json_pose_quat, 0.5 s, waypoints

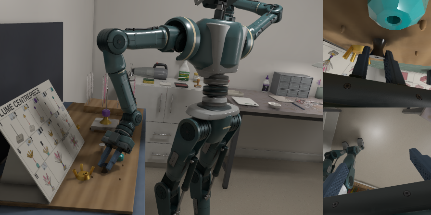R 313 -475 502, 0 0 -100, 0 -100 0, 110. L -32 593 39, -26 70 -67, -94 -35 0, 26. Base. Camera -784 1070 548, 69 -66 -30, -66 -74 11
{"right": {"position": [0.313, -0.475, 0.502], "rotation": [0.000, -1.000, 0.001, 0.000], "gripper": 0.110}, "left": {"position": [-0.032, 0.593, 0.039], "rotation": [0.232, -0.749, 0.523, 0.334], "gripper": 0.026}, "base": [0.000, 0.000, 0.000]}

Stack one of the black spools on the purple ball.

{"left": {"position": [-0.033, 0.592, 0.049], "rotation": [0.230, -0.746, 0.528, 0.334], "gripper": 0.000}}
